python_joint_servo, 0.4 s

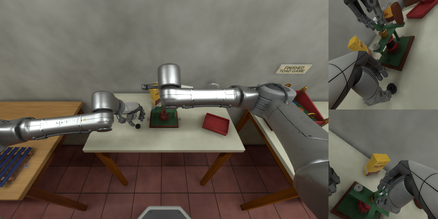R joints 70 34 -69 118 40 -96 92, 612 2 908, 0 0 -100, 100 0 0, 17, tips 15 31 134, 25 64 135, 7 64 135, -11 44 64. L joints 48 61 -66 130 40 -59 48, 554 143 818, 0 0 -100, -79 62 0, 34, tips 14 -26 134, 26 -75 135, 7 -76 135, -11 -44 71. Torso joints 642. Base. Head 0 46. Camera 137 1 1341, 69 0 -72, 0 -100 0
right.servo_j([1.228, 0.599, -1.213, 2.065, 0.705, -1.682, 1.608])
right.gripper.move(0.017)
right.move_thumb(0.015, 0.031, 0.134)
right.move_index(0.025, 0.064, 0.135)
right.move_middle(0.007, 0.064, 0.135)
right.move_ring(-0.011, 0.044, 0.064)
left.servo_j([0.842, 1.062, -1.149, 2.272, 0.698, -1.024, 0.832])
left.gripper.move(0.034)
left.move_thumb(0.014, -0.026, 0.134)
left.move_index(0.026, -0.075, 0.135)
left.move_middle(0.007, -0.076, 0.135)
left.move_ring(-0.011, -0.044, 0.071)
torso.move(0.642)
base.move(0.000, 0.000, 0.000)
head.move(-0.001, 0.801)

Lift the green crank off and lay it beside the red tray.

right.servo_j([1.239, 0.700, -1.150, 2.152, 0.784, -1.620, 1.473])
right.gripper.move(0.001)
right.move_thumb(0.016, 0.052, 0.127)
right.move_index(0.024, 0.053, 0.131)
right.move_middle(0.006, 0.054, 0.131)
right.move_ring(-0.011, 0.045, 0.061)
left.servo_j([1.056, 1.034, -1.128, 2.239, 0.958, -1.043, 0.718])
left.gripper.move(0.019)
left.move_thumb(0.015, -0.032, 0.132)
left.move_index(0.025, -0.071, 0.134)
left.move_middle(0.007, -0.071, 0.134)
left.move_ring(-0.011, -0.043, 0.069)
torso.move(0.641)
